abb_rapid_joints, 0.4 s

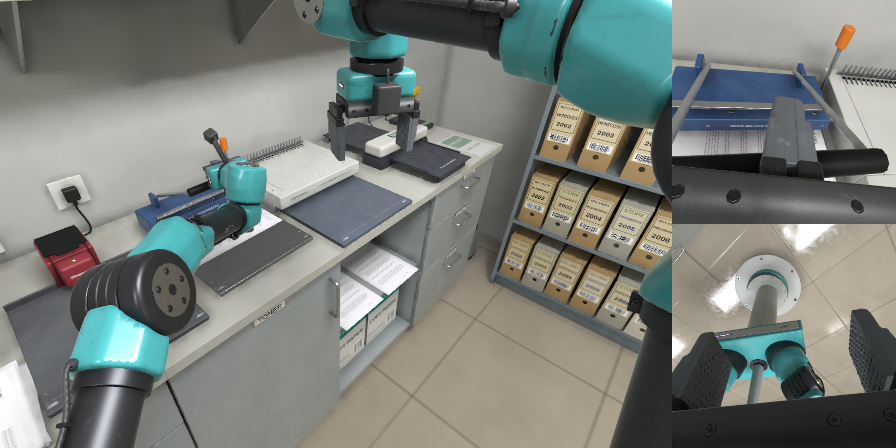R joints -24 13 83 -18 92 24, 524 -231 431, 0 0 -100, 0 -100 0, 94. L joints -19 70 50 -115 46 110, 968 7 222, 92 33 -20, 34 -94 3, 0. Camera 54 -27 639, 79 -25 -57, -30 -95 0
T_ROB_R: MoveAbsJ [-23.7,13.1,83.2,-18.3,91.9,24.4], vmax, fine, tool0;
T_ROB_R: g_MoveTo 94.0;
T_ROB_L: MoveAbsJ [-18.7,69.8,49.6,-114.8,46.0,110.5], vmax, fine, tool0;
T_ROB_L: g_MoveTo 0.0;

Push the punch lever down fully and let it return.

T_ROB_L: MoveAbsJ [-17.9,75.1,33.3,-119.4,43.4,105.1], vmax, fine, tool0;
